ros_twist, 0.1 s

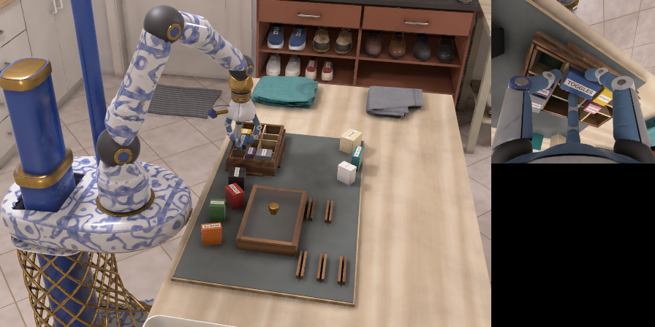R 320 317 75, -1 2 -100, -1 100 2, 43, tips 0 -29 146, 26 15 147, -26 15 146. Base. Camera 640 -1230 1038, -16 82 -55, 98 20 0

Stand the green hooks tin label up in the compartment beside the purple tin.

twist: {linear: {x: 0.000, y: 0.000, z: 0.050}, angular: {x: 0.00, y: 0.00, z: 0.00}}
gripper: {position: 0.045}
thumb: {thumb_x: 0.000, thumb_y: 0.000, thumb_z: 0.000}
index: {index_x: 0.013, index_y: 0.010, index_z: 0.001}
middle: {middle_x: 0.000, middle_y: -0.003, middle_z: 0.011}
cmd_vel: {linear: {x: 0.000, y: 0.000}, angular: {z: 0.00}}
